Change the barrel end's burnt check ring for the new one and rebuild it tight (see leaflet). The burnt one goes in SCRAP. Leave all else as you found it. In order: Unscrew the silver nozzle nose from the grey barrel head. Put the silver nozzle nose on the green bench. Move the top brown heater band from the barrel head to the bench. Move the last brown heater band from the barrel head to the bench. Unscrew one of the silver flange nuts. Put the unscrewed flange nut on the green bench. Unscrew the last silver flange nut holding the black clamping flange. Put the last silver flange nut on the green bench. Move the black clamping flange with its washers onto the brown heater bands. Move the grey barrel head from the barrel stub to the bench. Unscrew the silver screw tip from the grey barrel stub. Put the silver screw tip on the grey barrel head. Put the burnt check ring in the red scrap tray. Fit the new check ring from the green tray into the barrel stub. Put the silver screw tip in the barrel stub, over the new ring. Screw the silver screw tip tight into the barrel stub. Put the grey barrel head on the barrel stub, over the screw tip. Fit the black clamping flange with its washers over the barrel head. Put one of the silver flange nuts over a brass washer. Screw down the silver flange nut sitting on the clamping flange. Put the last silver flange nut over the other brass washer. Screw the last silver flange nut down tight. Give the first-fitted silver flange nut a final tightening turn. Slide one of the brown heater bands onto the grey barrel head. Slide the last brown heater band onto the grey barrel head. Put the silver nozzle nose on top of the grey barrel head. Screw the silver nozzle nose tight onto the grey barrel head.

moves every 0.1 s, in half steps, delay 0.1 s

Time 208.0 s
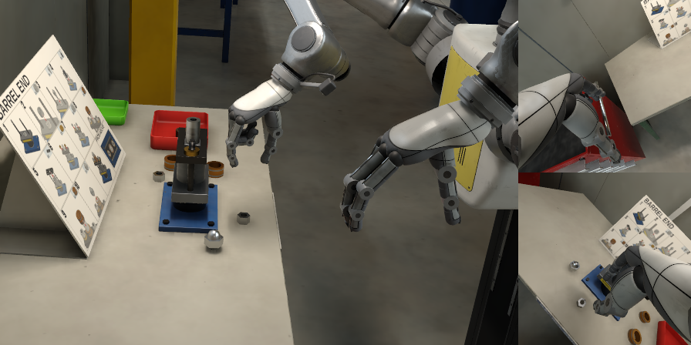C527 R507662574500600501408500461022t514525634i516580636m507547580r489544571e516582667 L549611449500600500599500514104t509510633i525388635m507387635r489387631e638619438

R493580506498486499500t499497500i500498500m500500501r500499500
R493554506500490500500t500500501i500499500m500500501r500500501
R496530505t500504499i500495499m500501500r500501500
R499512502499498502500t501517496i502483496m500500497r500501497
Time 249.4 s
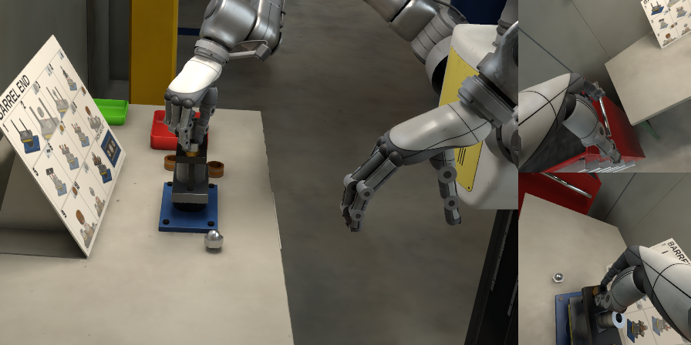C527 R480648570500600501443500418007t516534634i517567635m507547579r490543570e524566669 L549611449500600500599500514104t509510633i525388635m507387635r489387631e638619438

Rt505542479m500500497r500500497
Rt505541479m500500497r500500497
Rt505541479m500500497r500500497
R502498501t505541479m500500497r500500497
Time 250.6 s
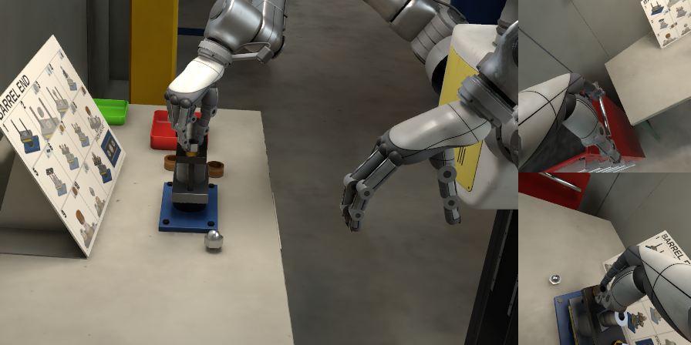C527 R480648571500600500427500432006t516535634i517566635m507548568r489546560e524565667 L549611449500600500599500514104t509510633i525388635m507387635r489387631e638619438

R502498501500558500500t505541479r500501500
R502498501500558500500t505541479e499486452
R502498501499560502500t505541479
R502498501501560503500t505541479
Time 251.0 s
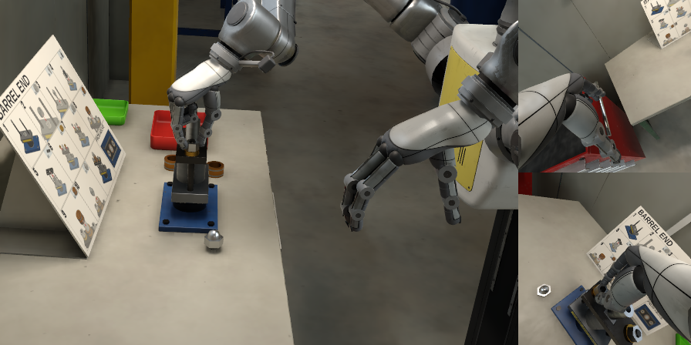C527 R480648570500600500406500467006t516535634i518566635m507549567r489547560e524563660 L549611449500600500599500514104t509510633i525388635m507387635r489387631e638619438

R501498503502560501500t505541479e506484436
R501498503500556500500t505541479
R501498503500536500500t505541479
R501498503502516501500t505542479
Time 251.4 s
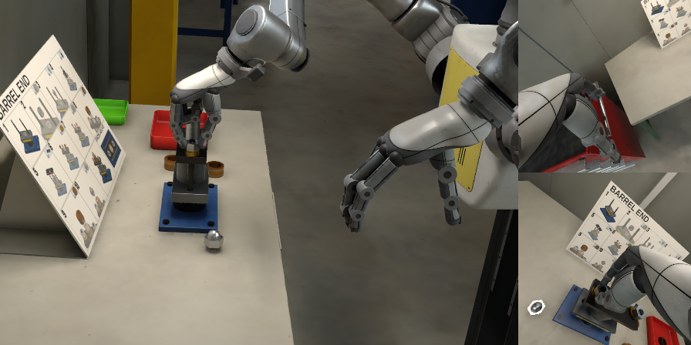C527 R480648570500600499400500505007t516535634i518566635m507549567r489547560e525561650 L549611449500600500599500514104t509510633i525388635m507387635r489387631e638619438

Rt506542479
Rt506542479
Rt506542479
Rt506542479
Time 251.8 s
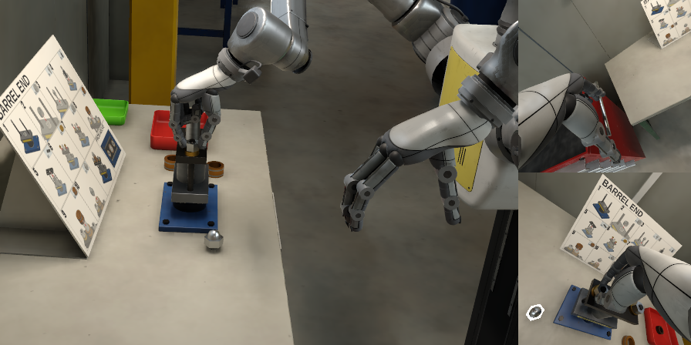C527 R480648570500600500400500508007t516534634i518566635m507549567r489547560e525560649 L549611449500600500599500514104t509510633i525388635m507387635r489387631e638619438

Rt506542479
Rt506542479
R501498503500492500500t502523492i502479492
R501498503500474500500t500501500i500499500
R501498503500472500500t500499500i500501500
R502498505500484500500
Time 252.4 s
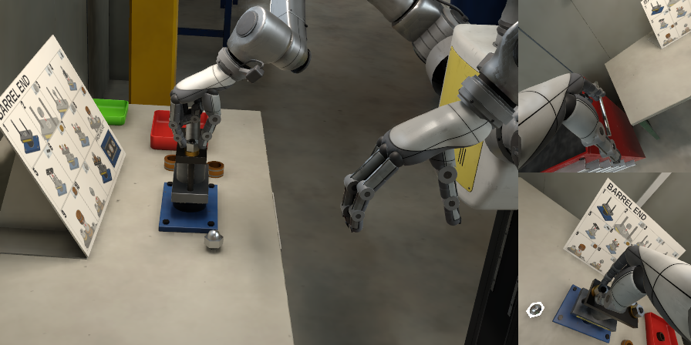C527 R480648570500600501400500495009t516533635i517567635m507549567r489547560e524562653 L549611449500600500599500514104t509510633i525388635m507387635r489387631e638619438

R503498503t500500499i500501500
hold
Rt499496500i500504500m500500501
Rt499492500i500508500m500499506r500498505
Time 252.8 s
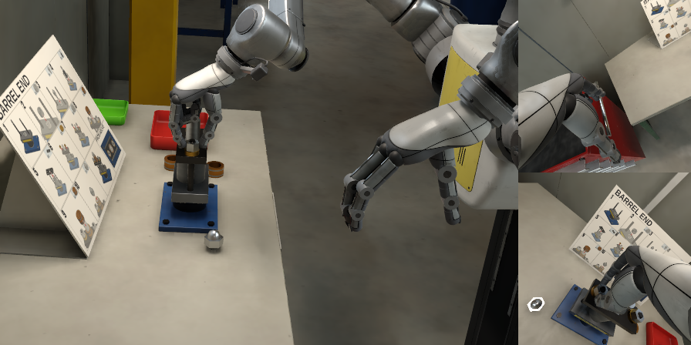C527 R480648570500600501400500491011t515532634i518569635m507549567r489547560e524562654 L549611449500600500599500514104t509510633i525388635m507387635r489387631e638619438

Rt499494500i499508500
Rt500498500i499503500m500500506r500499506
Ri499499500m499500506r500499506
R501490503i499497500m499500506r500499505e503492497
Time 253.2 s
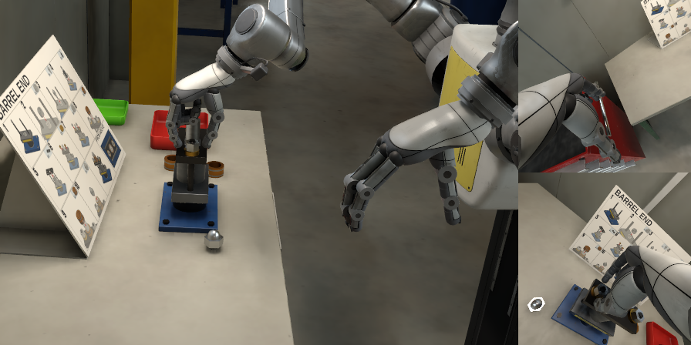C527 R480648570500600501400500491020t515526634i517576635m507548574r489545566e524562654 L549611449500600500599500514104t509510633i525388635m507387635r489387631e638619438

R501474503m500500502r500499504e510484497
R504454512497496501500t500496500i500504500m500500502e517478517
R508438533497488501500t499492500i500508500m500500502
R512442563500480500500i500508500m500500502
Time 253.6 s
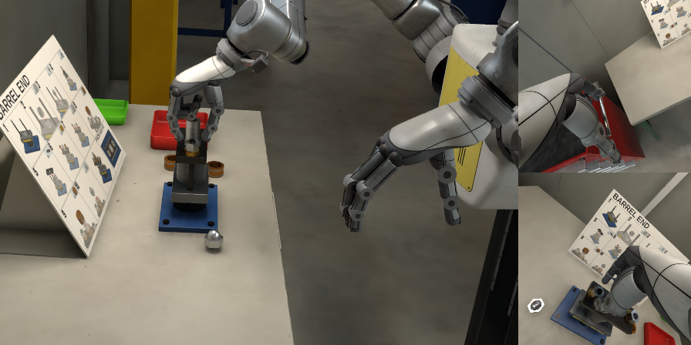C527 R480641572500600500401500489021t514525634i516577636m507548578r489544571e528557659 L549611449500600500599500514104t509510633i525388635m507387635r489387631e638619438

R518462591500474500500t499495500
R520492609501472498500e531508619
R520516613501474498500e533520618
R520534609501474498500e531534613
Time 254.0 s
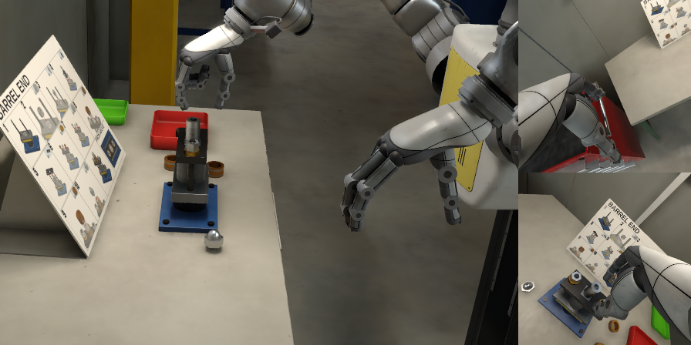C527 R483635591499600500404499471030t513519634i516583636m507548580r489544571e535558684 L549610449500600500599500514104t509510633i525388635m507387635r489387631e638619438

R518548602501474498500e530546606
R517564595501472498500e528554594
R517578584500472500500e524560582
R516590570500474500500
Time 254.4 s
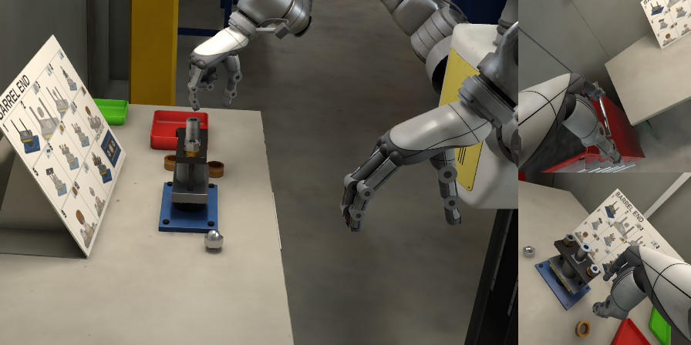C527 R487647612499600500412500452030t513519634i516583636m507548580r489544571e541569705 L549611449500600500599500514104t509510633i525388635m507387635r489387631e638619438

R512598556501474498500
R507598542499476497500
R505592526498478499500
R503572514498484499500
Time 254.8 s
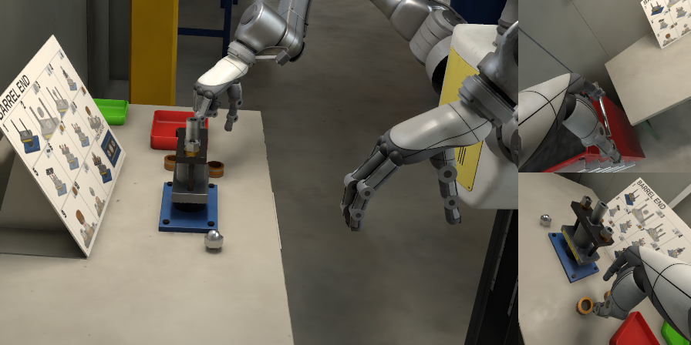C527 R489667622500600500422500437030t513519634i516583636m507548580r489544571e541583713 L549611449500600500599500514104t509510633i525388635m507387635r489387631e638619438

R502544507500488500500e487524499
R503522503e493510497
Re496504499
hold
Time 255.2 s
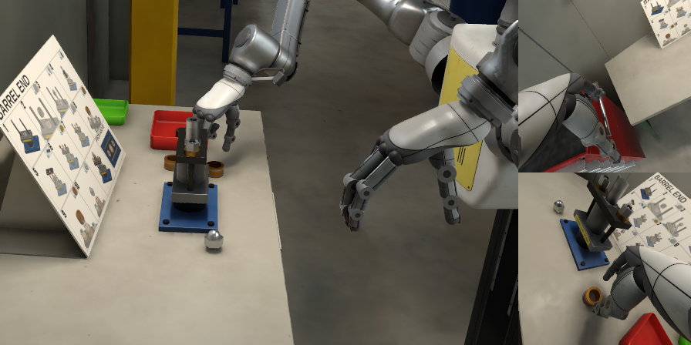C527 R489676623500600501427500431030t513519634i516583636m507548580r489544571e539586714 L549611449500600500599500514104t509510633i525388635m507387635r489387631e638619438

hold
R501514503
R502530505
R502538505
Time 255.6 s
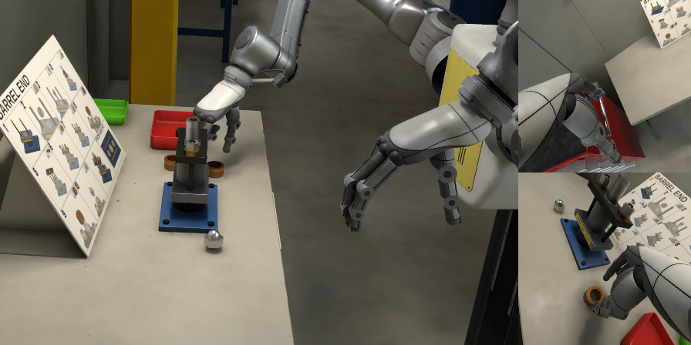C527 R489678623500600501427500432030t513519634i516583636m507548580r489544571e539589714 L549611449500600500599500514104t509510633i525388635m507387635r489387631e638619438

R501536503t501503500i500498500
R502524501t501507500i500495500
R502512501t501506500i500495500
Rt501505500i500495500
